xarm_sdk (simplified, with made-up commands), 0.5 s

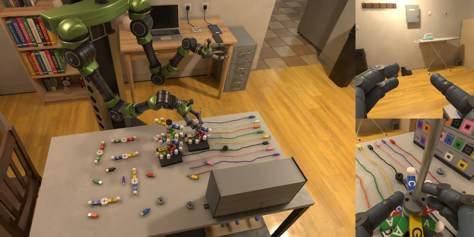R 695 -3 917, 87 5 -50, 17 -96 22, 27, tips 0 -23 146, 12 19 145, -12 23 147. L 570 437 1099, 81 58 -2, 58 -81 -14, 43, tips 0 31 145, 12 -30 146, -12 -30 146. Base. Camera 1125 -757 1837, -42 56 -72, 78 62 2
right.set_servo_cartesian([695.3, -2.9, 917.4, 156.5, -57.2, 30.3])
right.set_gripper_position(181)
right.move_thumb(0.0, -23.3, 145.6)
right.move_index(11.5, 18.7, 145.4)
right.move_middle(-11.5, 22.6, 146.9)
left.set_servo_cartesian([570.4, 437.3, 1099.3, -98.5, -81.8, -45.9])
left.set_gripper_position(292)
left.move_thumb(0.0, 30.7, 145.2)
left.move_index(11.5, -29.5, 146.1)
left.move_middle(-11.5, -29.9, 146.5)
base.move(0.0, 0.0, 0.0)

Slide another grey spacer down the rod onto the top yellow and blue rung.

right.set_servo_cartesian([695.7, -3.0, 918.4, 156.5, -57.1, 30.3])
right.set_gripper_position(203)
right.move_thumb(0.0, -25.3, 145.7)
right.move_index(11.5, 20.7, 145.4)
right.move_middle(-11.5, 25.0, 146.9)
left.set_gripper_position(294)
left.move_thumb(0.0, 31.0, 145.3)
left.move_index(11.5, -29.1, 146.0)
left.move_middle(-11.5, -29.1, 146.4)
base.move(0.0, 0.1, 0.0)
